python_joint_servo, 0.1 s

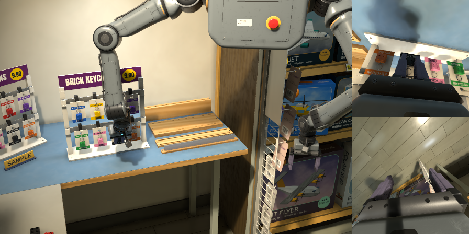R joints -46 26 -23 102 0 -50 34, 49 -240 27, 0 0 -100, 0 100 0, 94. L joints -26 67 -73 80 47 -20 100, 93 576 71, 53 28 -80, -47 88 0, 23. Torso joints 675. Base. Camera -1506 30 992, 89 16 -44, 17 -99 -1
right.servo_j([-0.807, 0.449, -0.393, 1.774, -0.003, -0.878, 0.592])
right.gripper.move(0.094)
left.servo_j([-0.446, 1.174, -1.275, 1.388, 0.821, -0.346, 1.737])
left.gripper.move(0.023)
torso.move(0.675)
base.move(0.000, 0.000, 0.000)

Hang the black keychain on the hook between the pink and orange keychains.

left.servo_j([-0.430, 1.176, -1.264, 1.378, 0.791, -0.339, 1.746])
left.gripper.move(0.017)
